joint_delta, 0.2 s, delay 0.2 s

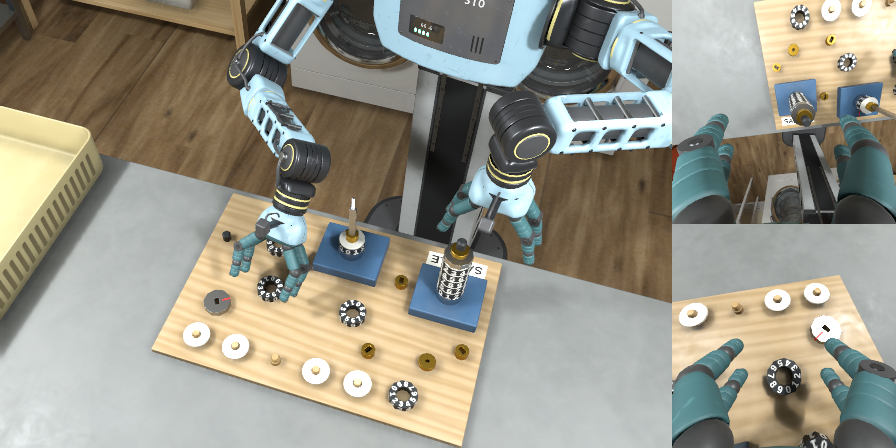R joints 36 26 -48 101 12 -80 142, 589 -128 66, 65 -3 -76, -5 -100 0, 84, tips 19 -50 131, 19 50 131, -19 50 131, -19 -50 131. L joints 111 49 -95 100 -75 98 -38, 469 203 263, 0 0 -100, 0 -100 0, 112, tips 19 66 131, 19 -66 131, -19 -66 131, -19 66 131. Torso joints 730. Camera 1116 266 1111, -53 -26 -81, -44 90 0

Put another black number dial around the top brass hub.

R496500499496496507501501t500500500i500500500m500500500r500500500
